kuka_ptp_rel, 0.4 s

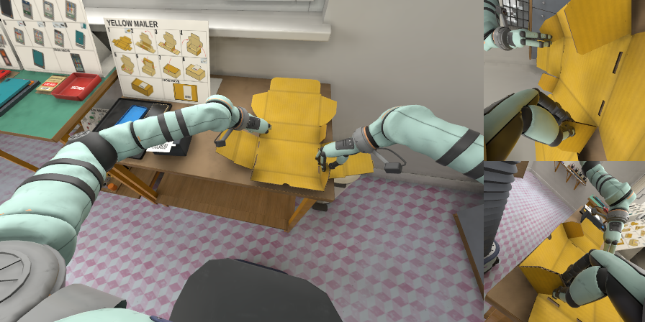R joints 70 58 -63 97 123 -66 -27, 498 -125 763, -10 1 -100, 4 100 0, 0, tips 12 32 104, 18 41 105, 2 42 105. L joints 63 49 -56 97 72 -43 -32, 606 85 762, 59 0 -81, -2 100 -2, 0, tips 11 -34 103, 18 -43 105, 4 -44 105. Torso joints 149. Base. Head 14 45. Camera 198 20 1243, 49 17 -86, 24 -97 -6

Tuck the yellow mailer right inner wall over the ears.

R: PTP_REL {A1 2.74, A2 -5.43, A3 -1.30, A4 -12.45, A5 11.55, A6 -9.92, A7 -0.63}
R: GRIP(0.4)
L: PTP_REL {A1 -9.26, A2 -1.30, A3 4.66, A4 6.75, A5 -21.45, A6 3.55, A7 4.60}
L: SET_thumb({thumb_x 1.0, thumb_y -0.7, thumb_z 0.6})
